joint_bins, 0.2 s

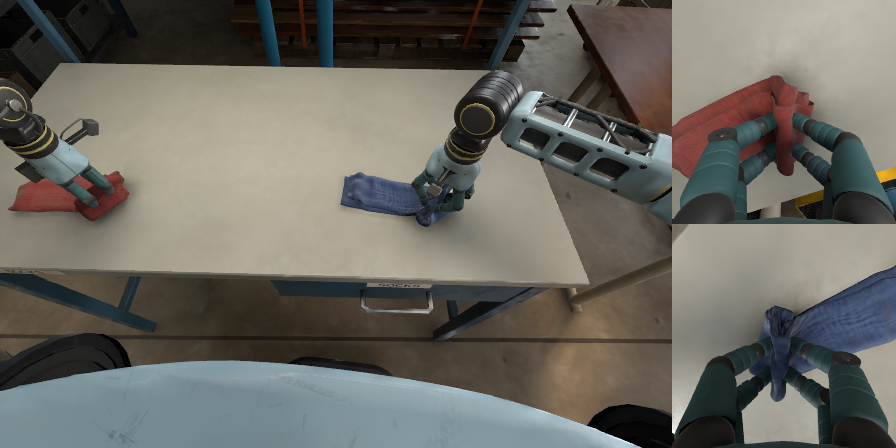R joints 77 41 -86 100 79 -85 -2, 478 -146 858, 1 3 -100, 50 86 3, 8, tips 19 -13 129, 19 10 128, -19 5 128, -19 -17 129. L joints 75 88 -87 91 -93 77 -112, 410 533 855, 1 3 -100, -41 -91 -3, 8, tips 19 13 129, 19 -11 129, -19 -10 129, -19 14 129. Torso joints 662. Base. Head 7 60. Camera 120 10 1345, 49 6 -87, 12 -99 0

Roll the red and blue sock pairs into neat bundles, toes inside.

122 146 137 143 130 149 118 0 128 129 128 128 128 128 128 128 128 128 128 128 128 135 130 150 101 125 151 0 128 127 128 128 129 128 128 128 128 128 128 128 128 128 128 128 128 128
